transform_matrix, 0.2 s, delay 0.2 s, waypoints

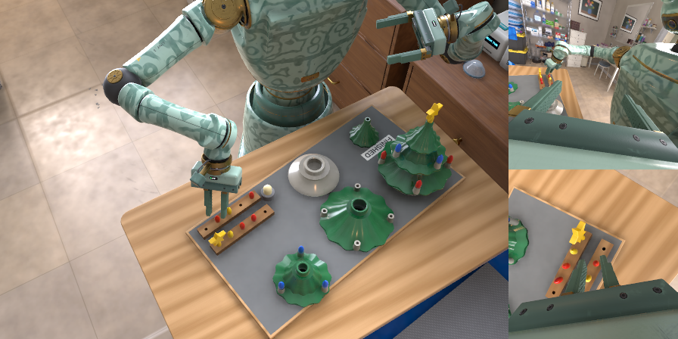R 525 -420 71, 38 -24 -89, -55 -84 -1, 26. L 383 82 308, -29 -94 -16, -96 29 3, 110. Base. Camera 1138 -502 1115, -54 17 -82, 36 93 -5
right matrix: 0.747 -0.546 0.379 0.525 -0.491 -0.838 -0.240 -0.420 0.448 -0.007 -0.894 0.071; gripper: 0.026
left matrix: -0.018 -0.957 -0.291 0.383 -0.159 0.290 -0.944 0.082 0.987 0.030 -0.158 0.308; gripper: 0.110
base: 0.000 0.000 0.000

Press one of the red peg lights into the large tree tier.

right matrix: 0.748 -0.546 0.378 0.525 -0.490 -0.838 -0.240 -0.420 0.448 -0.006 -0.894 0.056
left matrix: -0.018 -0.957 -0.291 0.383 -0.159 0.290 -0.944 0.082 0.987 0.029 -0.158 0.308
